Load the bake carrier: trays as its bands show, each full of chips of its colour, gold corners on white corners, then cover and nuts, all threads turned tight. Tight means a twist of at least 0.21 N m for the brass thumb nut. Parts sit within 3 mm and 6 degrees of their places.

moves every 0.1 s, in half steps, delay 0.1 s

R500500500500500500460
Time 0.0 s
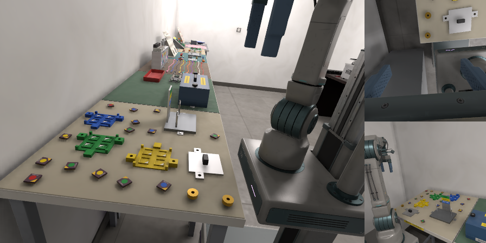C525 R534513345500600500507500600110e596471406

R490516503500498500460
R473544507500492500460
R447576512500482500468
R426598518500472500500
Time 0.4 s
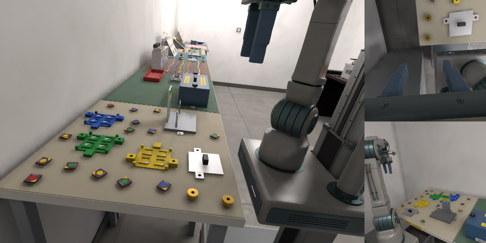C525 R531518346500600500503500600041e595471406

R414608521500464500500
R409610522500462500500
R407610523500460500500
R404610522501460502500
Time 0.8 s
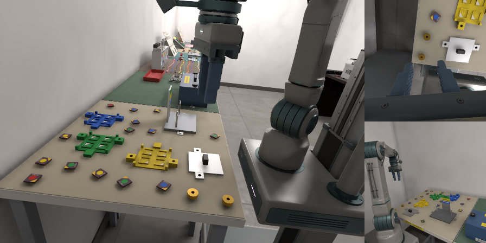C525 R513540349500600500479500598038e587472400

R404610522499460502500
R406610521499462502500
R409612522501462502500
R411614522501460502500
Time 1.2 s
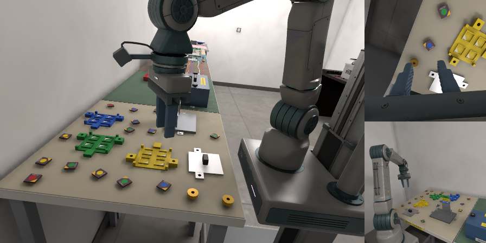C525 R494562353500600500453500588038e571476393

R414618519500460500500
R422622517500462500500
R435610513499470502500
R455590510499478502500
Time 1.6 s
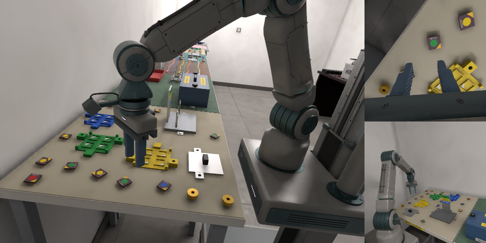C525 R476589357500600500430500571038e548487386

R474554505
R488526501
hold
hold
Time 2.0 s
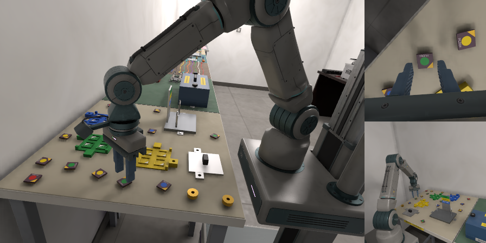C525 R473596358500600500427500568038e543491386

hold
R499516498500498500500
R499530496
R498532499
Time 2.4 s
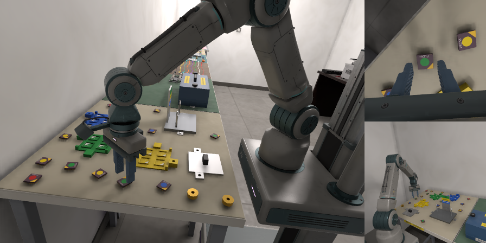C525 R473599357500600500426500568038e542492385

R499518498500500500486
R500506500
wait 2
R500500500500500500495
R500486500
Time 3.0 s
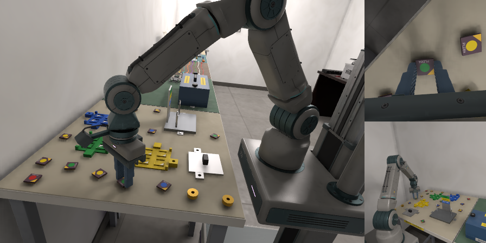C525 R473601357500600500426500568027e541493385

R495472505500498500500
R476458535500482500500
R453458571500466500500e489498536
R432466601500450500500e472510551
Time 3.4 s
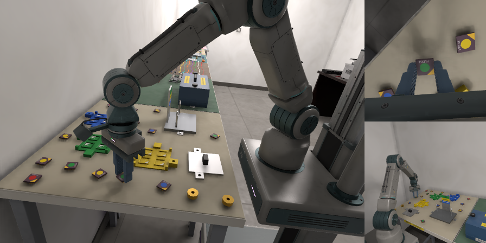C525 R470595361500600500421500562027e541492389

R423480614500442500500e459522556
R418498619500438500500
R421512614500440500500
R436524594500452500500
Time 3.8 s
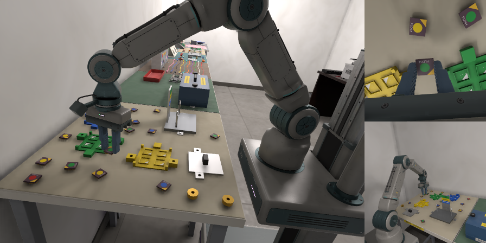C525 R454592384500600500404500527027e531498401

R454526566500466500500
R476518535501482502500
R491506513
hold
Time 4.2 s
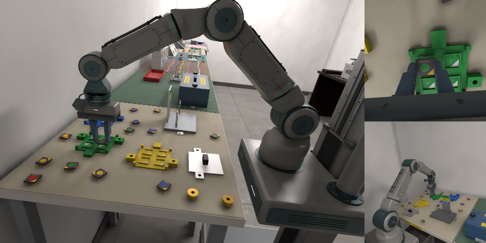C525 R446596395500600500400500507027e526503406

hold
hold
R500512500498500501500
R500522500496502501500
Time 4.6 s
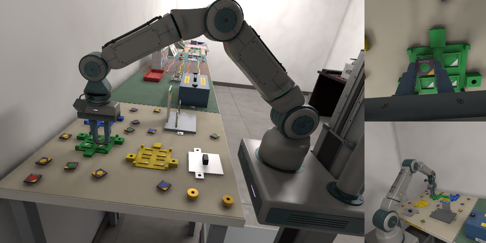C525 R446596395500600500400500506027e526503406

R500524500496502499500
R500514500498500499510
R499508498500500500505
hold
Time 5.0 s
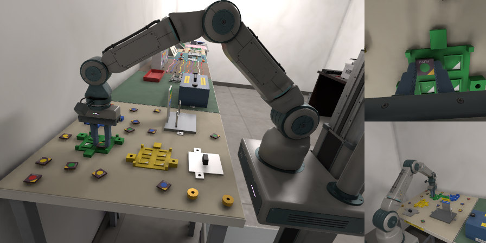C525 R445600395500600498400500507037e525504407

hold
R500496500
R500484500
R498470494500498500506
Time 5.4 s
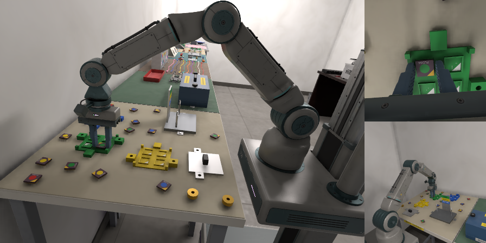C525 R445600395500600498400500507032e525504406

R482462465500492500500
R467466430500484500500
R450484399502478499500
R448504392502476499500
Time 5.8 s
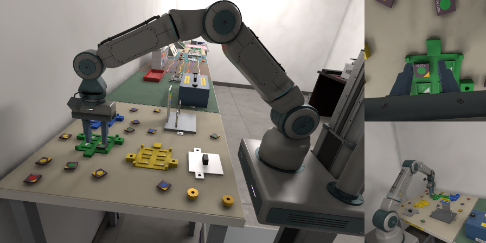C525 R442594389500600498400500502038e524505404

R455520409502480499500
R468526436502486501500
R485518469501492502500
R495508489
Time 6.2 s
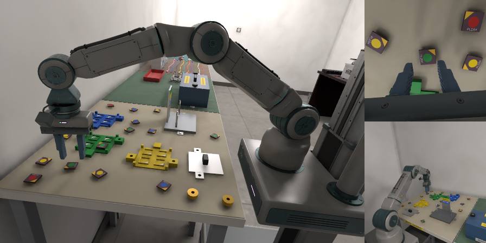C525 R434596370500600500401500488038e517517394

hold
hold
hold
R501512502
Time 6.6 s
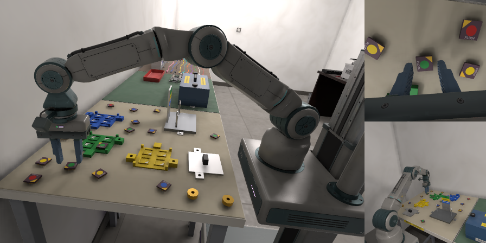C525 R433597369500600499401500487038e516518394

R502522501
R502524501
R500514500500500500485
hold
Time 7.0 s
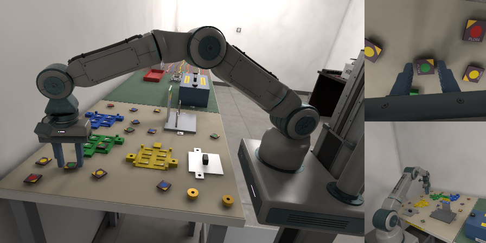C525 R434601369500600499401500487027e516519394

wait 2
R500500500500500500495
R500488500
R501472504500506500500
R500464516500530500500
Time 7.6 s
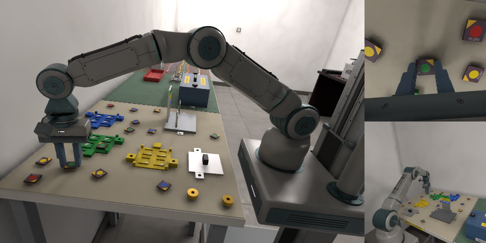C525 R434599369500600499401500488027e516518394

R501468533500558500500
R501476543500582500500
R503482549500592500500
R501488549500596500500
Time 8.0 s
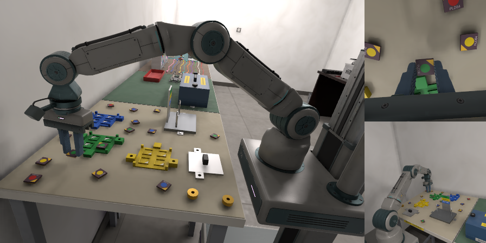C525 R434593377499600499407500537028e518515395

R501494551499598498500
R501498551499598498500
R504502553502598499500
R503506551502596499500
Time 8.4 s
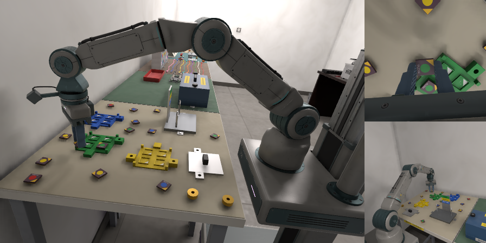C525 R434593387500600499451500587027e519513396

R502510547500592500500
R501514541500576500500
R501516533500554500500e497504495
R500512516500530500500
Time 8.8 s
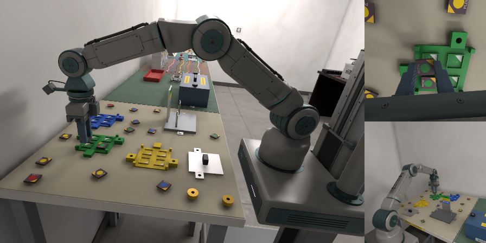C525 R434595395500600500498500600027e519513397

hold
R500500500
hold
hold
R500512500501500502500
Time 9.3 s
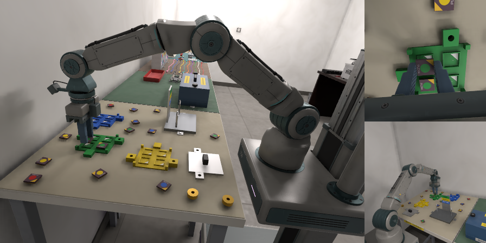C525 R434596396500600499507501600027e519513396

R500522500501500504500
R500524500
R500514500501498502510
R500508500501500502505
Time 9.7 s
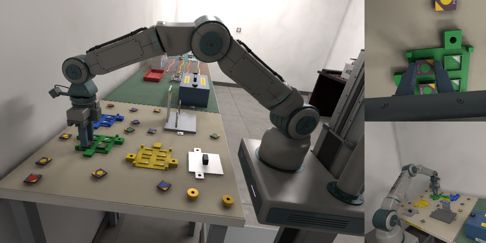C525 R434599396498600500507500600027e519513395

R500506500500500500500
hold
R501496502
R500486500
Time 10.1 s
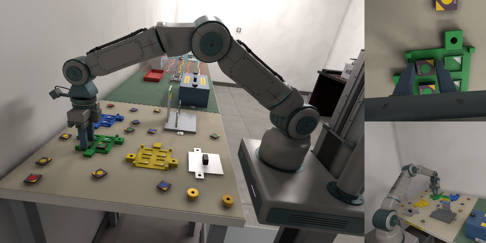C525 R434600396498600500506500600032e519514395

R495470495501500502506
R471460468500504508500
R442464437502508516500
R417482408502512524500
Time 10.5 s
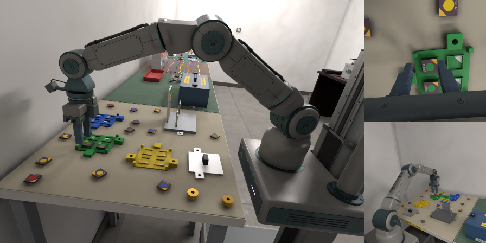C525 R430594392494600500508500600038e519513395

R411500400503514528500
R424516417502512524500
R445524440503508518500
R471520468
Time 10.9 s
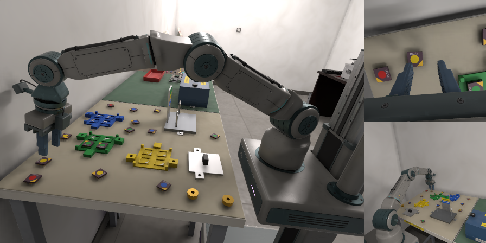C525 R415595374479598503516500599038e515524385

hold
R498500501
hold
hold
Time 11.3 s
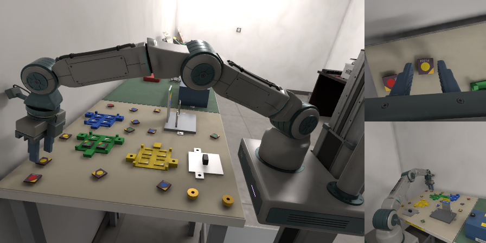C525 R413596372476597504517501598038e513528383

R501512502
R501524502
R500526500
R500516500500500500485
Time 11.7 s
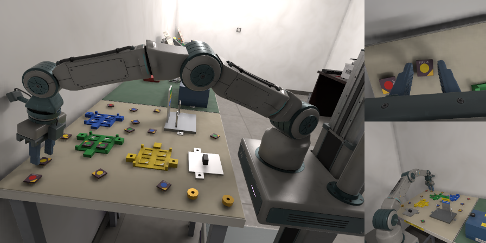C525 R413600372476597504517501598038e513529383

R500506500
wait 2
R500500500500500500496
R500488500
R507472502500504500500
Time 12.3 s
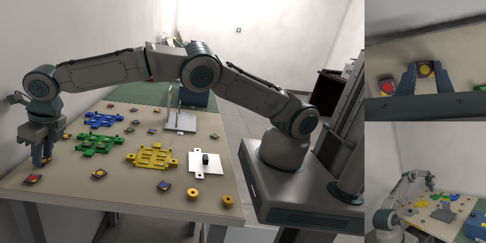C525 R413600372476597504517501598027e513529383

R541458514500522500500
R580458526500544500500
R613464536500564500500
R627474540502578499500
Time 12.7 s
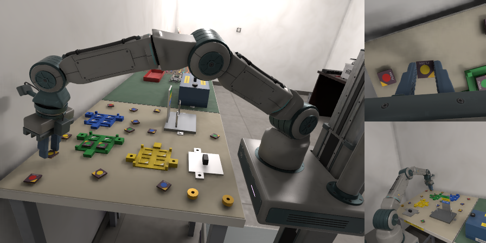C525 R423593375477597508536501593027e524513380

R633484541502584499500
R635490540499586498500
R638498542499586498500
R635504540499586498500e572458468
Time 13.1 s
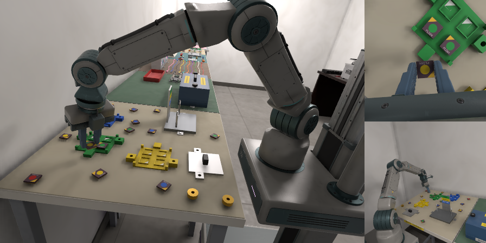C525 R449590384485597519581501559027e541498373

R635512538501586498500
R630518536501582498500
R607522529501564498500
R578522520500542500500
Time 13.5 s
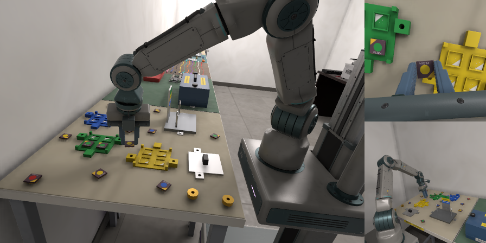C525 R475593392498597524600501506027e552492369

R542514511500520500500
R516506504
hold
hold
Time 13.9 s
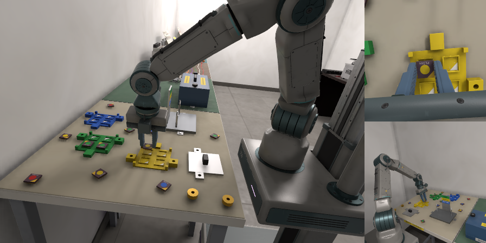C525 R482595394501597524600501493027e554490369

hold
R501512502502500499500
R501522504
R501524502501500498500
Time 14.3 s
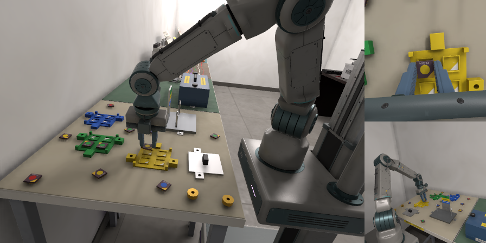C525 R482596394501597524600501493027e554491368

R498514501502500499510
R498508501500500500505
R500504500
hold
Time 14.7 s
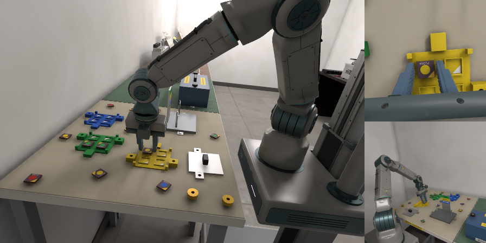C525 R482600394502597525600500493032e552493367

R500496500
R500484500
R500470506500502500506
R500464531494504502500
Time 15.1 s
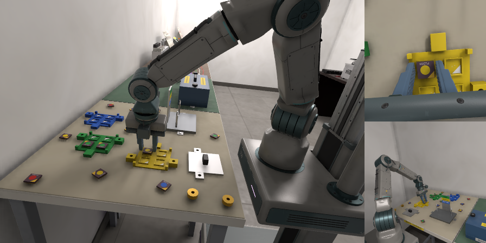C525 R482598394502597525600500493034e553492368

R500468562488506501500
R500480591480508501500
R497492604476510502500
R497508606476510504500
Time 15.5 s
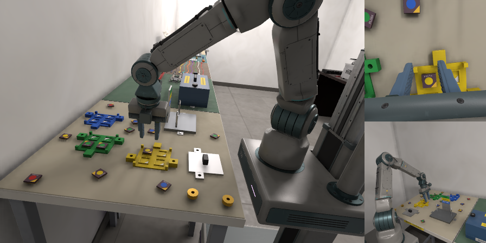C525 R482593405502598518599500489038e553488377

R498518600478510504500
R500524579484508502500
R499524556488504503500
R499516527494502502500
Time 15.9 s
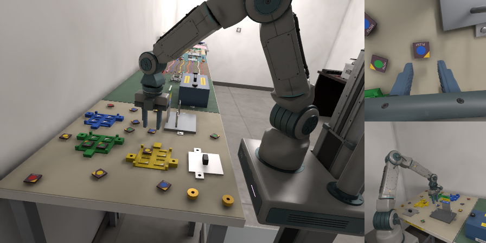C525 R481596426501600502598499482038e545488393

hold
hold
hold
hold
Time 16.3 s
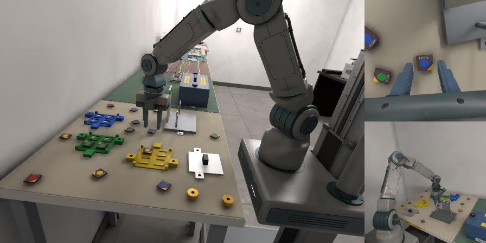C525 R481597428500600500598500482038e544488394

R500512500
R500522500
R501524502
R501514502500500500485
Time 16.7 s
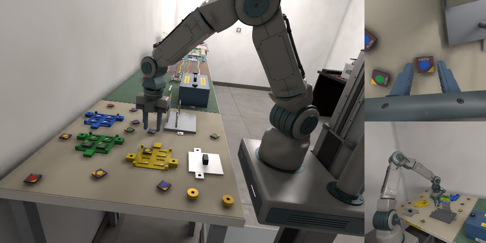C525 R481601428500600500598500482038e542490394

R500506500
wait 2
R500500500500500500495
R500488500
R496472501500494500500
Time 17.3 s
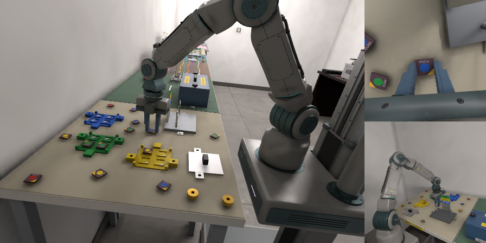C525 R481601428500600500598500482027e542490394

R481464505500468500500
R463468510500438500500
R453478511500416500500
R453482511500404500500
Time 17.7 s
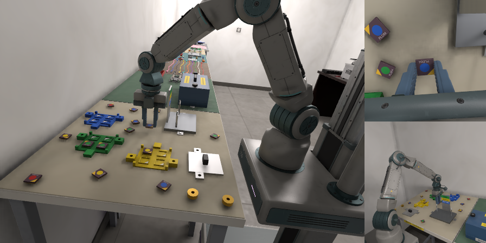C525 R477595429500600500600500503027e543489396

R453486511500400500500e479512529
R452490513500400500500e477516529
R452494513500400500500e475518531
R452494513498398501500e476518533
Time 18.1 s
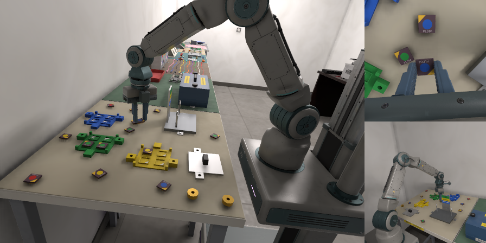C525 R467592431500600501571499571027e538492403

R451496511498398501500
R451498511501398502500
R453500511501398502500
R452498513500398500500
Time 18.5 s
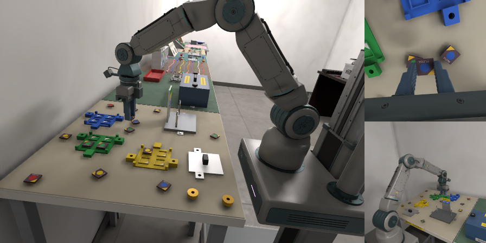C525 R458592433500600500517500599027e534495409

R451502511500398500500
R451504511500400500500
R453506511500400500500
R452508513500398500500
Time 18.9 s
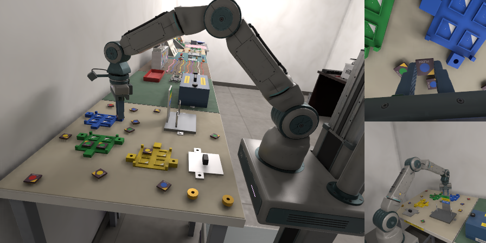C525 R448592435500600500449500586027e528501416

R452512513498398501500
R455514510498404501500
R459516509501422502500
R465518507501442502500
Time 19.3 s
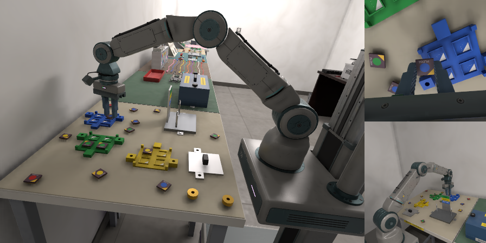C525 R438594438500600499404501527027e521512424

R479512506500468500500
R493506504500488500500
hold
hold
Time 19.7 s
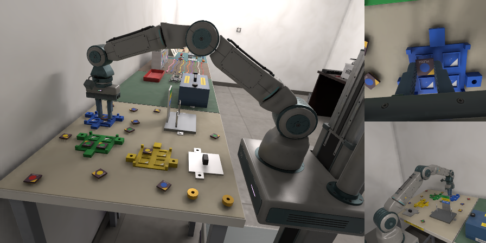C525 R434596439500600500400500507027e519515426

R499498498
hold
hold
R499498498
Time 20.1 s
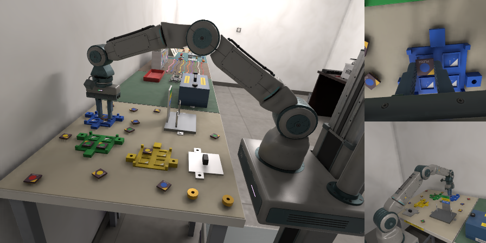C525 R434596439500600500400500508027e519515426

hold
hold
hold
R501512502498500501500
R501522502496500501500
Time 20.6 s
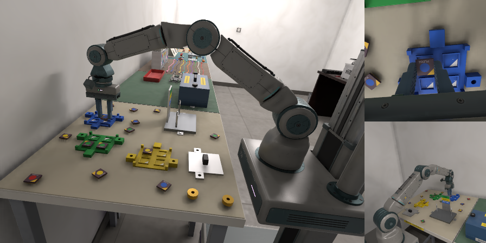C525 R434596438500600500400500508027e519515426

R502524501
R502516499498500501510
R500508500500500500505
R498502501
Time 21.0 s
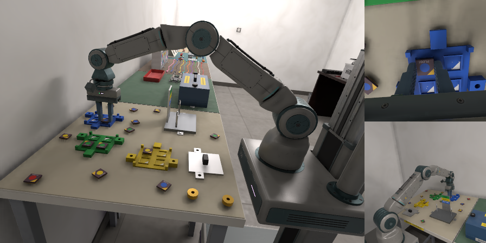C525 R434599439499600498400500508037e518516427

R501484502
R509468502500496500506
R539462508500478500500
R576466515502454499500
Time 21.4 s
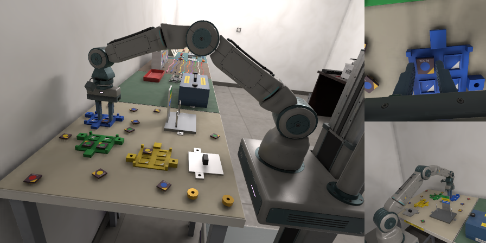C525 R435596439500600498400500505038e521513427

R607482521502434499500e576412513
R615500519502428499500e578422514
R596518518502440499500e562446514
R570524512500456500500
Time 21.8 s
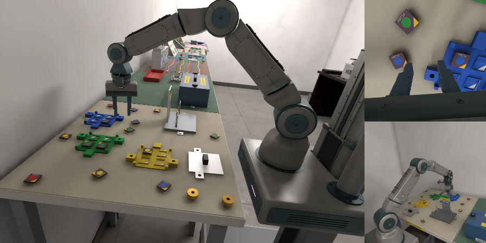C525 R455594443500600499407500463038e535497430

R537518507500476500500
hold
hold
hold
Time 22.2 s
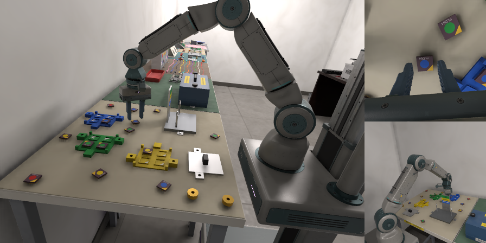C525 R462597444500600500414499449038e538495431

hold
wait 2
R501502502
hold
R501502502
